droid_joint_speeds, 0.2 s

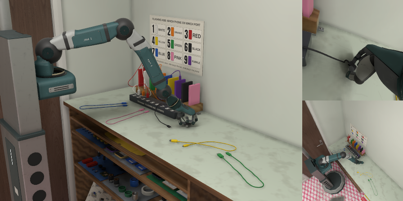R joints 26 70 85 -15 15, 647 -266 5, 13 11 -99, 78 -62 3, 5, tips 18 32 106, 18 60 108, 6 44 67. Torso joints 741. Base. Camera -550 -1573 732, 56 76 -32, 80 -60 -1

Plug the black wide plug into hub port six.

[0.00, -0.01, 0.01, 0.00, 0.00, 0.99, 0.000, 0.000, 0.000, 0.000, 0.000, 0.000, 0.000, 0.000, -0.007, 0.000, 0.000, 0.000, 0.00]
